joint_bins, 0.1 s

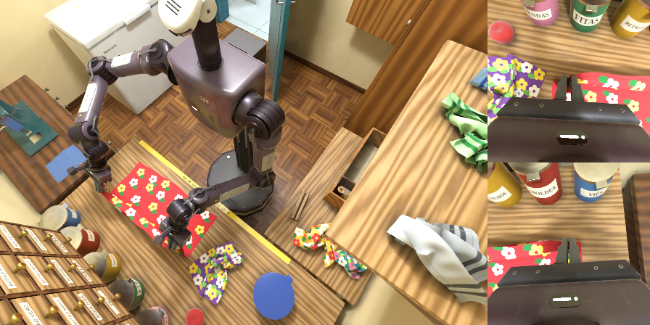R joints 63 58 -71 101 -56 -33 115, 599 -253 964, 56 3 -83, 3 -100 -1, 3. L joints 8 10 -18 112 12 -84 11, 562 164 962, 56 3 -83, 4 -100 0, 7. Torso joints 788. Base. Camera 424 449 1879, -30 -29 -91, -63 78 -4

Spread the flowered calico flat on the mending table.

125 135 128 138 131 125 130 9 122 133 125 136 130 128 131 14 128 128 128 128
